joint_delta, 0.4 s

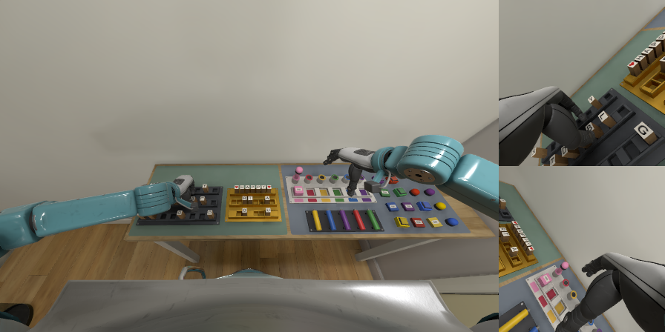R joints 27 70 -34 134 48 -66 39, 399 -272 202, 0 0 -100, 96 30 0, 96, tips 15 -12 123, 21 106 124, 4 106 125. L joints 47 56 -82 124 13 -70 81, 395 212 73, 0 0 -100, -100 -1 0, 12, tips 15 -28 124, 15 -66 125, 7 -43 74. Torso joints 396. Base. Head 0 53. Camera 115 0 625, 61 0 -80, 0 -100 0

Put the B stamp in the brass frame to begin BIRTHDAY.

R500500500500500499500500 L480492495471474524507501t500500500i500500500m500500500
